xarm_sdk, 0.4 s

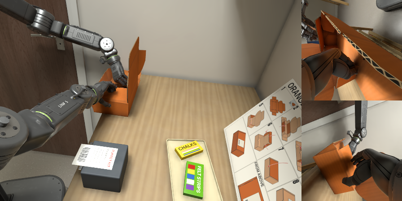R 502 40 933, 56 26 -79, 11 92 39, 52, tips 13 8 105, 16 75 105, 3 71 105, -11 71 103, -23 73 92. L 595 228 868, 66 -3 -75, 26 95 19, 0, tips 14 -31 104, 18 -41 105, 4 -40 103, -10 -38 101, -23 -40 92. Base. Camera 482 -645 1442, 21 77 -60, 97 -21 7
right.set_servo_cartesian([502.1, 40.5, 932.8, 153.8, 28.7, 159.7])
right.set_gripper_position(548)
right.move_thumb(12.6, 8.2, 104.6)
right.move_index(16.0, 74.5, 104.9)
right.move_middle(3.2, 71.0, 105.4)
right.move_ring(-10.7, 70.7, 102.5)
right.move_little(-23.1, 72.9, 92.0)
left.set_servo_cartesian([595.2, 228.3, 867.6, 165.8, 39.1, 155.4])
left.set_gripper_position(0)
left.move_thumb(14.2, -30.9, 104.0)
left.move_index(17.7, -40.8, 105.0)
left.move_middle(3.6, -39.6, 103.4)
left.move_ring(-9.5, -37.9, 100.5)
left.move_little(-22.6, -39.9, 91.9)
base.move(0.0, 0.0, 0.0)

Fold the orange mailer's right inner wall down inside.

right.set_servo_cartesian([501.6, 40.5, 927.7, 155.0, 28.1, 160.0])
right.set_gripper_position(532)
right.move_thumb(12.7, 8.1, 104.6)
right.move_index(19.0, 71.1, 105.9)
right.move_middle(3.1, 70.5, 105.4)
right.move_ring(-10.7, 70.6, 102.5)
left.set_servo_cartesian([594.9, 229.1, 859.3, 166.0, 38.5, 155.4])
left.move_thumb(17.2, -63.2, 85.9)
left.move_index(14.9, -22.4, 95.1)
left.move_middle(4.3, -33.5, 100.3)
left.move_ring(-9.3, -36.4, 99.8)
left.move_little(-22.7, -39.9, 91.9)
base.move(0.1, 0.0, 0.0)
